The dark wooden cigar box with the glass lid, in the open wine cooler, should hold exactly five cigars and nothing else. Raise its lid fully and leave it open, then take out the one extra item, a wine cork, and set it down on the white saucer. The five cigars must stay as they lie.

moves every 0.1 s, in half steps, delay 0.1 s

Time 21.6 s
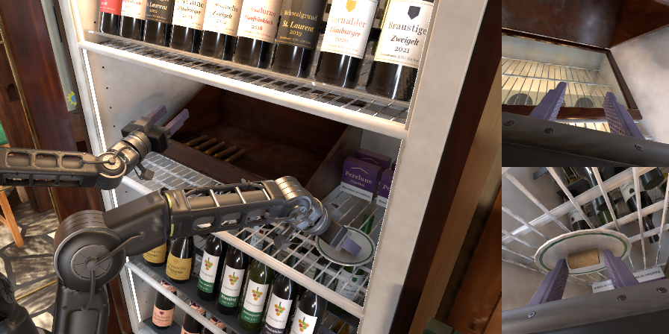C530 R554648416557572539443500582056e439596353 L448596488541484590409500542060e346591390

R493476496
R486456491500500500506
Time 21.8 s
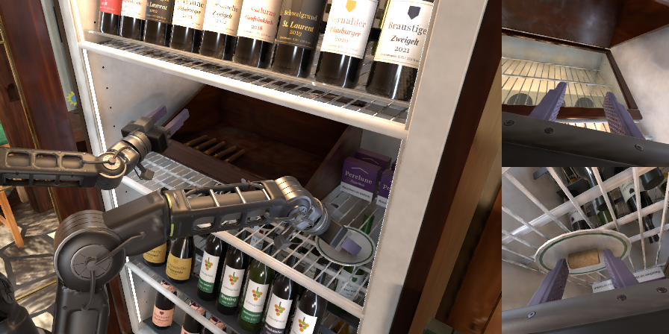C530 R554648415557572539443500582056e439596353 L449596488541484590409500542060e346591390

R475446482501500499500
R463444475503500497513e461490479
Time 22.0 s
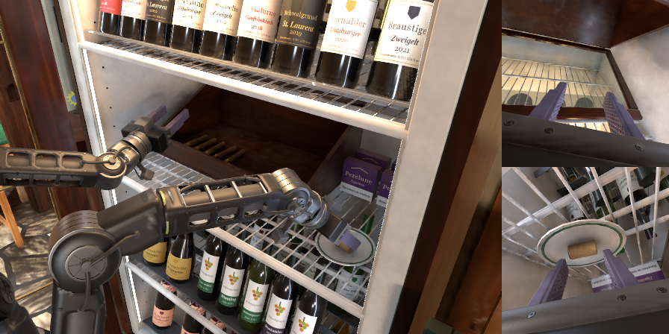C530 R552642414557572539443500582056e437595352 L449596488541483590409500542060e346591390

R447448464503500497500
R435456457502500496520
